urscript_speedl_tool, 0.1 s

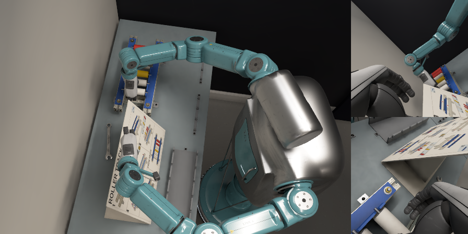R -118 1446 792, 2 91 42, -10 42 -90, 39, tips 15 20 124, 21 73 125, 4 74 125. L -104 1238 468, -7 91 41, 13 42 -90, 39, tips 15 -20 124, 21 -74 125, 4 -74 125. Base. Camera 2365, 4 91 42, 100 -4 0

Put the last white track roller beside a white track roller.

speedl(in_tool([0.062, -0.131, -0.067, 0.00, 0.00, 0.00]), a=5) # right
rq_move(151) # right
set_thumb([0.000, 0.000, 0.000]) # right
set_index([0.000, 0.000, 0.000]) # right
set_middle([0.000, 0.000, 0.000]) # right
speedl(in_tool([0.000, 0.000, 0.000, 0.00, 0.00, 0.00]), a=5) # left
rq_move(151) # left
set_thumb([0.000, 0.000, 0.000]) # left
set_index([0.000, 0.000, 0.000]) # left
set_middle([0.000, 0.000, 0.000]) # left
set_base([0.000, 0.000, 0.00])
